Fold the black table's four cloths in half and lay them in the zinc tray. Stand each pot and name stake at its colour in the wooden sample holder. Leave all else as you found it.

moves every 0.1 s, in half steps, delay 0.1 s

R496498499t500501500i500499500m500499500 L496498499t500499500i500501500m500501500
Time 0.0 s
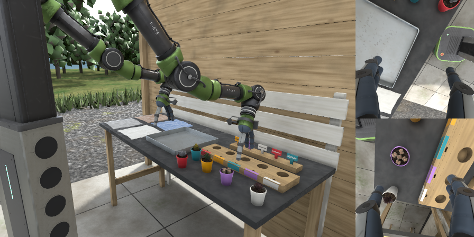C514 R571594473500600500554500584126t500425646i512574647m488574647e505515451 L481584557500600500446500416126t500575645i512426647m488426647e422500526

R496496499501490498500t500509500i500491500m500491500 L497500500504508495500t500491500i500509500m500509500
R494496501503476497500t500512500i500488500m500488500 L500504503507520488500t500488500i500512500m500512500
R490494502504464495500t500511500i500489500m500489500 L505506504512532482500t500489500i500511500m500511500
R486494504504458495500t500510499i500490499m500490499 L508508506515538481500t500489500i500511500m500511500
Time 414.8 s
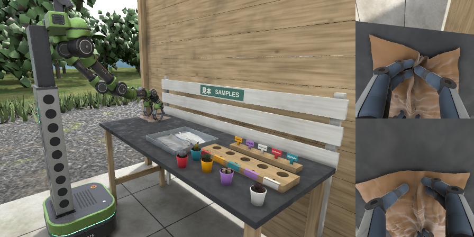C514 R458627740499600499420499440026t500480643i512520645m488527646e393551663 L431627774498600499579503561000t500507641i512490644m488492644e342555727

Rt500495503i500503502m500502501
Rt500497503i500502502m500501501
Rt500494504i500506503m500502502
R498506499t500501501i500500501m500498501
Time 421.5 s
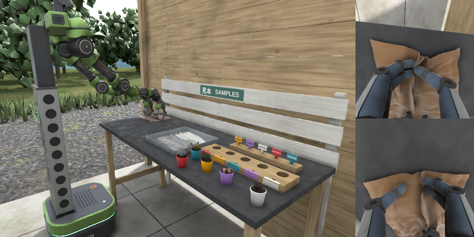C514 R462627743499600499420499440033t500474645i512524646m488525646e397545667 L431627774497600499579503561000t500507641i512491644m488492644e342555727

Rt500521492i500485495m500486495
R497504497t500519492i500485495m500486495
R498502499t500489505i500507503m500506503
R498502499t500488507i500508504m500508504
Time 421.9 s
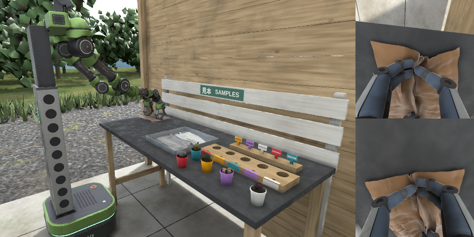C514 R462628742498600499420498440000t500495638i512510642m488510642e397545667 L431627774497600499579503561000t500507641i512491644m488492644e342555727

R498504499t500493505i500504503m500504503
R497508497t500493504i500506503m500504503
Rt500492503i500506503
Rt500497501i500502501m500501501
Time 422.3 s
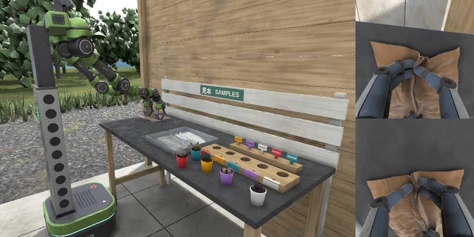C514 R462627743499600499420498440010t500487643i512514645m488516645e398545668 L431627774497600499579503561000t500507641i512491644m488492644e342555727

R497508497t500506498i500496499m500495499
Rt500512495i500491497m500491497
R497506497
R499504497t500514493i500486495m500486495
Rt500512494i500487495m500486495
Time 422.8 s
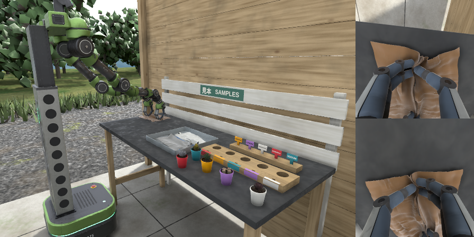C514 R461627742498600499420497440000t500495640i512510644m488512644e398545668 L431627774498600499579503561000t500507641i512491644m488492644e342555727

Rt500516491i500483493m500485493
Rt500517490i500482492m500484493
R500504500
Ri500482492
hold
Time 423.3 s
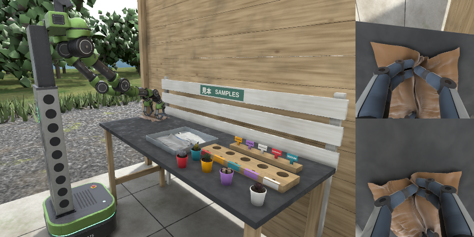C514 R461628742498600498420498440000t500497640i512510644m488509644e397545668 L431627774497600499579503561000t500507641i512491644m488492644e342555727

hold
R501506498
hold
R501504498
hold
hold
Rt500517490
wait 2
R500498500i500481492m500484492 L500498500
R499490497 L498490499
R499480497 L500482500
